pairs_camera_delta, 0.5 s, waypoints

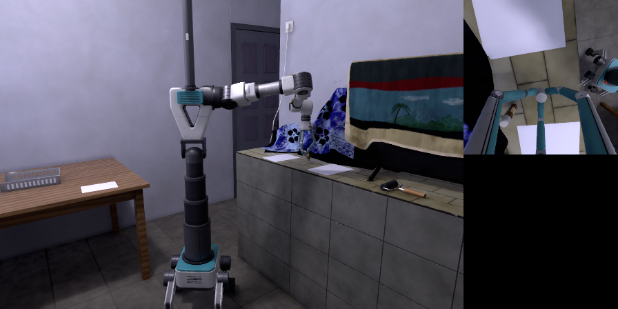R 463 -12 1928, 2 97 23, -99 0 10, 18, tips 0 -14 199, 13 9 199, -14 8 199. Base. Camera 1403, -2 -97 -22

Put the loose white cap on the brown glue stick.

position x=+39 y=-68 z=+71 rotation rx=-0.1 ry=+0.4 rz=+0.1 grip=-15 thumb thumb_x=+0 thumb_y=+15 thumb_z=-5 index index_x=-20 index_y=-12 index_z=-8 middle middle_x=+20 middle_y=-12 middle_z=-9 | base forward=+0 left=+0 turn_left=+0.1
